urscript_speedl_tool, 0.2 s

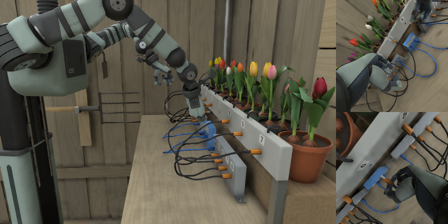R 127 237 866, 22 51 83, 14 83 -54, 1, tips 16 30 90, 15 49 91, 5 38 53, -8 36 47. L -20 159 1061, 0 100 1, -99 0 11, 13, tips 14 -22 91, 14 -57 92, 5 -37 63, -8 -34 56. Base. Camera 1198, 0 26 97, 100 1 0

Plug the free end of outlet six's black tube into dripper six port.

speedl(in_tool([0.023, 0.001, 0.008, 0.00, 0.00, 0.00]), a=5) # right
rq_move(255) # right
set_thumb([0.000, 0.000, 0.000]) # right
set_index([0.000, 0.000, 0.000]) # right
set_middle([0.000, 0.000, 0.000]) # right
set_ring([0.000, 0.000, 0.000]) # right
speedl(in_tool([0.000, 0.000, 0.000, 0.00, 0.00, 0.00]), a=5) # left
rq_move(214) # left
set_thumb([0.000, 0.000, 0.000]) # left
set_index([0.000, 0.000, 0.000]) # left
set_middle([0.000, 0.000, 0.000]) # left
set_ring([0.000, 0.000, 0.000]) # left
set_base([0.000, 0.000, 0.00])
